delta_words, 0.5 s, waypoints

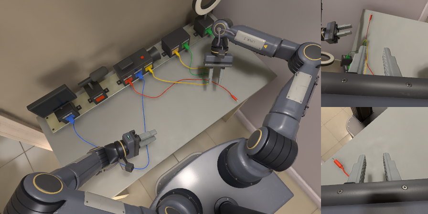R 207 830 429, -4 76 -65, -100 0 6, 30. L -61 820 188, 84 32 44, -14 90 -40, 29. Base. Camera 954, -4 94 35, 100 4 0

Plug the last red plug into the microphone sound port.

R right 73 down 31 near 15 ccw 34 L down 1 tipaway 0 B500500500
